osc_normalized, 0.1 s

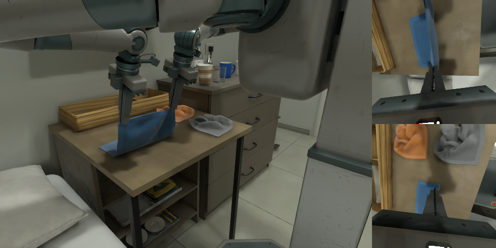R 462 14 899, 30 0 -95, -95 -1 -30, 3. L 461 232 899, 30 0 -95, -95 0 -30, 4. Base. Camera -176 597 1160, 65 -67 -37, -72 -70 -1

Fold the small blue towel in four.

[-0.025, -0.001, -0.024, 0.003, 0.006, 0.000, 0.93, -0.023, 0.001, -0.028, -0.001, 0.009, -0.004, 0.93, 0.000, 0.000, 0.000]
